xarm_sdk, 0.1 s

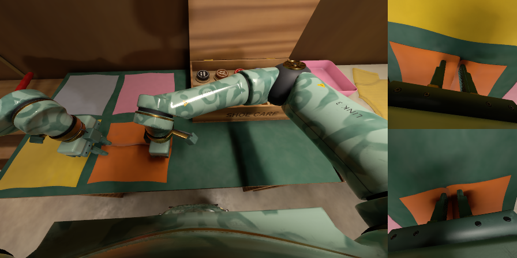R 375 90 775, 2 11 -99, -100 6 -2, 21. L 387 297 775, 1 -10 -100, 100 -6 2, 27. Base. Head -3 60. Camera 205 -3 1197, 50 -2 -87, -5 -100 0
right.set_servo_cartesian([375.4, 89.5, 774.7, -179.1, 6.2, -93.3])
right.set_gripper_position(160)
left.set_servo_cartesian([387.1, 297.4, 774.6, 178.9, 5.5, 86.3])
left.set_gripper_position(212)
base.move(0.0, 0.0, 0.0)
head.move(-2.7, 60.1)

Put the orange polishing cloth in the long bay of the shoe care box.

right.set_servo_cartesian([376.1, 89.6, 772.1, -179.2, 6.3, -93.2])
right.set_gripper_position(91)
left.set_servo_cartesian([387.5, 297.6, 771.1, 179.0, 5.6, 86.3])
base.move(0.0, 0.2, 0.0)
head.move(-2.7, 60.0)
